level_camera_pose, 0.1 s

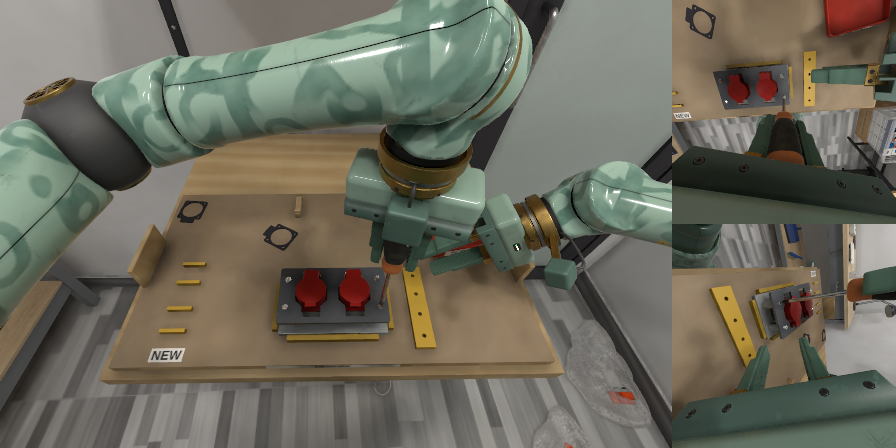R 141 377 250, -82 57 -1, -57 -82 -1, 42. L 66 289 198, -1 100 0, 96 1 -30, 29. Base. Head 0 50. Camera 499, 0 77 64, 100 0 0
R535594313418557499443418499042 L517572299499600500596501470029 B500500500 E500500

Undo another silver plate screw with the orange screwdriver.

L517572299499600500567501426000
